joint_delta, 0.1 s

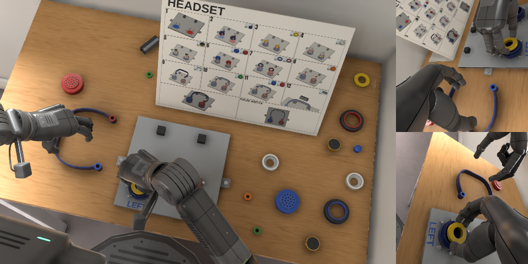R joints 12 19 -42 124 33 -81 -15, 288 3 49, -1 0 -100, 37 93 0, 34, tips 15 21 124, 24 70 125, 6 70 125, -11 43 56, -22 42 51. L joints 17 55 -33 131 53 -65 3, 338 171 102, 0 0 -100, -65 76 0, 61, tips 15 -9 125, 24 -85 126, 6 -84 126, -10 -40 66, -21 -39 60. Torso joints 303. Base. Camera 55 -177 1083, 35 7 -93, 21 -98 1

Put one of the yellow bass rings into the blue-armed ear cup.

R497502499496499507497485t501509498i499496499m500496499r500500500l500500500 L500500500500500500500501t500500500i500500500m500500500r500500500l500500500
